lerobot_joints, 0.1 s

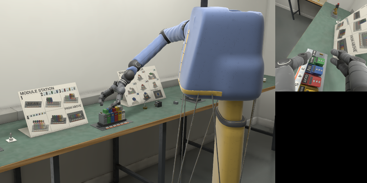R joints 60 75 -97 126 -12 -19 144, 637 -262 146, 55 51 -66, 79 -57 21, 60, tips 0 -42 176, 15 40 178, -15 41 178. Torso joints 889. Base. Camera 332 2079 853, 4 -97 -25, -100 -4 1
{"j1.pos": 59.9, "j2.pos": 75.2, "j3.pos": -96.6, "j4.pos": 126.3, "j5.pos": -11.7, "j6.pos": -19.3, "j7.pos": 144.2, "grip.pos": 39, "thumb_x.pos": 0.0, "thumb_y.pos": -41.6, "thumb_z.pos": 176.5, "index_x.pos": 15.2, "index_y.pos": 39.8, "index_z.pos": 178.1, "middle_x.pos": -15.2, "middle_y.pos": 41.3, "middle_z.pos": 178.4, "t1.pos": 888.7, "forward.pos": 0.0, "left.pos": 0.0, "turn_left.pos": 0.0}

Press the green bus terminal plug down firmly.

{"j1.pos": 60.1, "j2.pos": 75.4, "j3.pos": -96.4, "j4.pos": 125.8, "j5.pos": -12.2, "j6.pos": -18.6, "j7.pos": 144.3, "grip.pos": 39, "thumb_x.pos": 0.0, "thumb_y.pos": -41.7, "thumb_z.pos": 176.4, "index_x.pos": 15.2, "index_y.pos": 39.7, "index_z.pos": 178.0, "middle_x.pos": -15.2, "middle_y.pos": 40.4, "middle_z.pos": 178.3, "t1.pos": 888.8, "forward.pos": 0.0, "left.pos": 0.0, "turn_left.pos": 0.0}
